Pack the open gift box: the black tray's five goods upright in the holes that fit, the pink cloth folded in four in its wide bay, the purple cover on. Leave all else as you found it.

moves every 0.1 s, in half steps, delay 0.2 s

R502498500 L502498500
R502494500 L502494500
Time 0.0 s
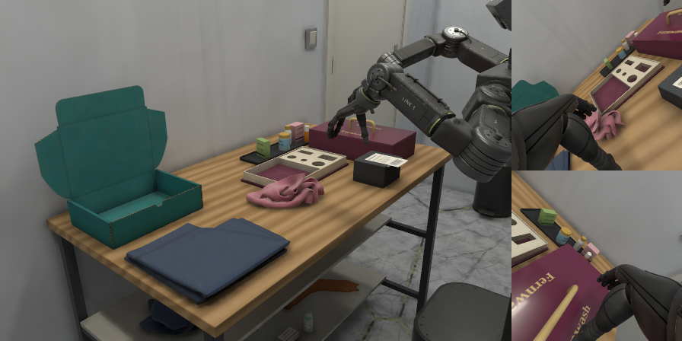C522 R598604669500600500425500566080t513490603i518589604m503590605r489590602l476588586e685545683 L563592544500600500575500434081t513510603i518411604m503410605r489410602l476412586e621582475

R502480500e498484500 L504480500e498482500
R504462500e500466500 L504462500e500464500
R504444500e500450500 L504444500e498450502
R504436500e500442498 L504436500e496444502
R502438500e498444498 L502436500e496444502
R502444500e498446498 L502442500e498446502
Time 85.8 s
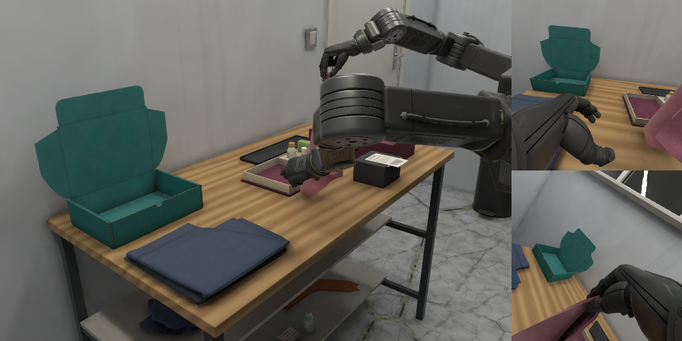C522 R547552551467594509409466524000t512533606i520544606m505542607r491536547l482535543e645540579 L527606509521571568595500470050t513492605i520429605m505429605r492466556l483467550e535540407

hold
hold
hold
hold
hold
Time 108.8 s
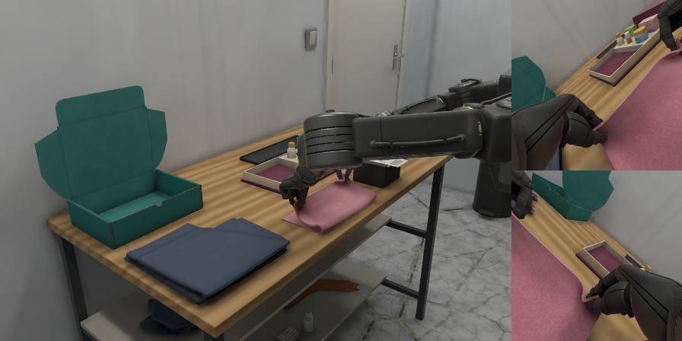C522 R562631564487599493414492550000t513533606i521543606m507543607r491536547l482535543e658575581 L524632521506599513559507419000t512468606i521458605m505456607r492464547l482465543e531558427

R487524511504500504500 L487524513
R493512507 L493514507
R498504502502500502500 L498504502502500502500
R500502500
hold
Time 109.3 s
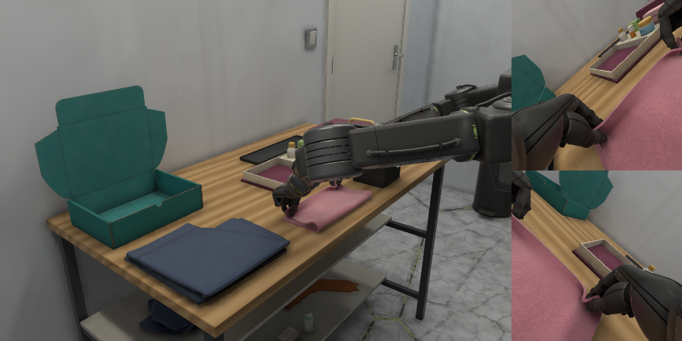C522 R558638568483599496415487551000t513533606i521543606m507543607r491536547l482535543e656579580 L520638525502599516558512420000t512468606i521458605m505456607r492464547l482465543e532564431

hold
Rm497488494
R502498500t501512496i499498499m498496496r500500501l500500501 L500496500t501488496i498503499m500504497r500500501l500500501
R502496500t500495499i500512501m499510498r500499503l500499502 L502494500t501502498i500489501m500492498r500503503l500501502
R502492500t500484499i500517501m500518498r501498507l501498506 L502492500t500513499i500483500m500484499r500502507l501502506
R500490498t500481499i500517499m499518498r500499504l500499504 L502490498t500515499i500483499m500484499l500501504
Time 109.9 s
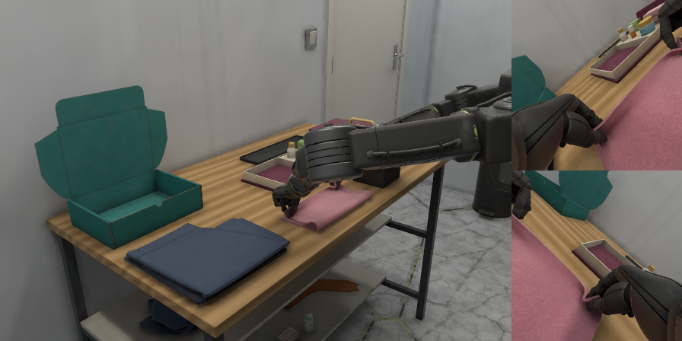C522 R558638568483598497415487551000t513533606i521545606m506544607r491536548l481535543e656579579 L520638525502599517558513420000t512468605i520457606m505456606r492464548l482465543e532565431

R502486498i499510498r500500502 L502486498r500500504
R502480498t500494499i499504499m500504500r500500502l500500501 L502482498t500505500i499496500m500496500l500500501
R502474498t500499500 L502474498r500500501l501500502
R502456498 L502460498r500500501
R506436499r500500501l500500501 L502444496m500501500e496462496
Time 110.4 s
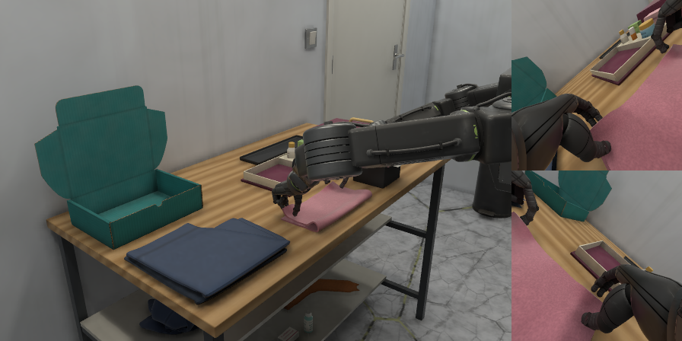C522 R558636568483598497415487551034t513516604i520563605m505563605r492534554l482534548e656578580 L520636525502599517558513420031t512482604i520439605m505439605r492466555l482467548e532563430

R526420501500496500500r500500501 L505428487e496446485
R552416502502490498500e548444523 L507418473496500500500e495438471
R588428505502484496500l501499501e584446523 L512420445492502499500e501438450
R616444506503480494500e613452518 L518426422488504501500
R636460508503478494500e636458508 L522432404486506501500
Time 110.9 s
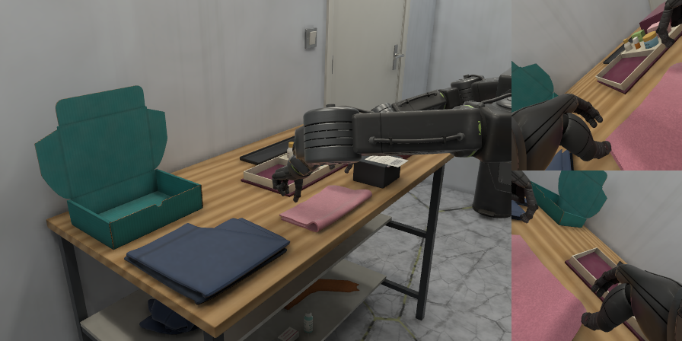C522 R563622568483599497413486548034t513516605i520563605m506562605r492534555l482533549e660572583 L520623522501599516558512420030t512482604i519440606m505440605r492466555l482467550e531555427

R642466507503476494500e645456497 L525430398484506500500
R644470507503476492500 L523426400484506498500
R644472507503476492500 L522420404484504498500
R646478508501476492500 L520416408484504498500
R646480509501474492500 L519414412484504498500
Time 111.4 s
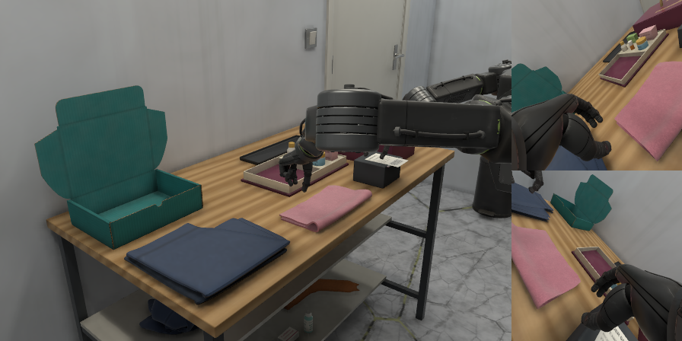C522 R590614570487599498406489533034t513516605i520563605m506562605r492534555l482532550e687562584 L524608503501600507556505417030t512482604i519440606m505440605r492466555l482467550e534544410

R648484510503474492500 L518422425486504499500
R646488509503474492500 L514438441490504499500
R646492509503476492500 L510460463
R646496509503476492500 L504480480496502500500
R648500510503476494500e603474386
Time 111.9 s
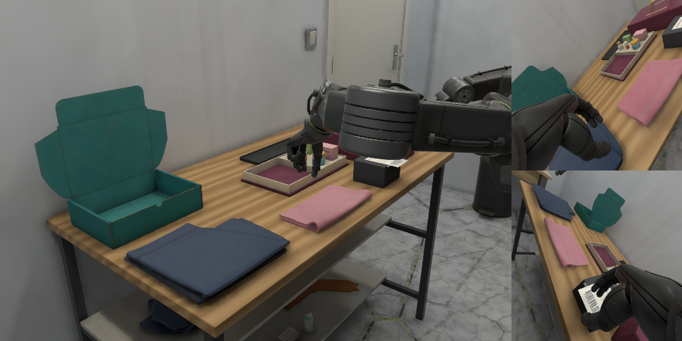C522 R621610572492600498402493516034t513516605i520563605m506562605r492534555l482532550e718555571 L528593487502600499554498416030t512482604i519440606m505440605r492466555l482467550e540540393

R648502508503474494500e588482387 Le502490502
R648502508501474494500e574488387
R642502507501476494500e560498394
R626504507501478494500
R604504505503482494500
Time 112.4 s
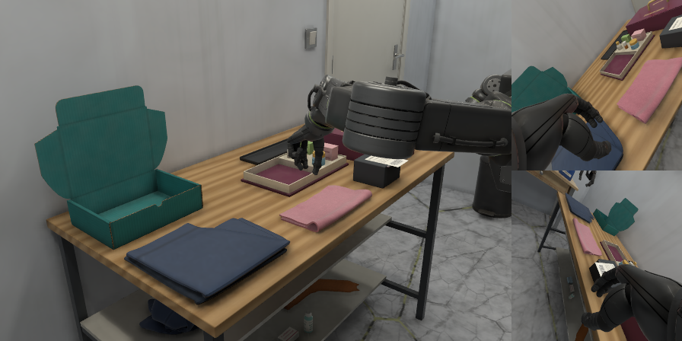C522 R651610574497600499400497498034t513516605i520563605m506562605r492534555l482532550e739550548 L528591485502600497553497415030t512482604i519440606m505440605r492466555l482467550e541539391

R568502503
hold
hold
hold
hold
